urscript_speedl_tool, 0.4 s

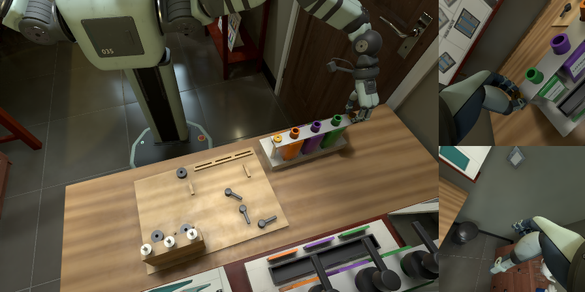R -628 297 293, 1 100 -1, -22 0 -98, 81, tips 13 -10 103, 18 89 104, 3 90 105, -11 90 102. L 389 604 489, -1 100 0, -24 -1 97, 18, tips 18 -24 104, 19 -55 105, 4 -53 104, -9 -37 47. Base. Camera 1536, -3 84 54, 100 3 0

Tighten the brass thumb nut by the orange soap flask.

speedl(in_tool([0.000, 0.000, 0.000, 0.00, 0.00, 0.00]), a=5) # right
rq_move(0) # right
set_thumb([0.000, 0.000, 0.000]) # right
set_index([0.000, 0.000, 0.000]) # right
set_middle([0.000, 0.000, 0.000]) # right
set_ring([0.000, 0.000, 0.000]) # right
speedl(in_tool([0.000, 0.002, 0.000, 0.01, 0.00, -0.22]), a=5) # left
rq_move(185) # left
set_thumb([0.002, 0.016, 0.003]) # left
set_index([0.000, -0.011, 0.001]) # left
set_middle([0.000, -0.010, 0.002]) # left
set_ring([0.000, 0.000, 0.000]) # left
set_base([0.000, 0.000, 0.000])
